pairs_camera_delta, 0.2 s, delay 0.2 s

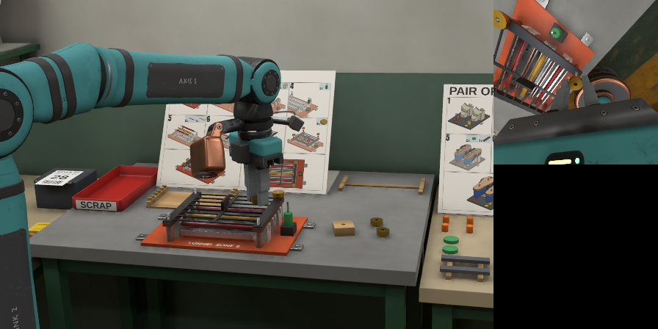R 21 61 1522, 5 96 29, 57 21 -79, 24. Camera 598, -4 -96 -28

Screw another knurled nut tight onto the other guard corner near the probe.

position x=-1 y=+5 z=+0 rotation rx=-0.1 ry=-0.7 rz=-0.1 grip=-24
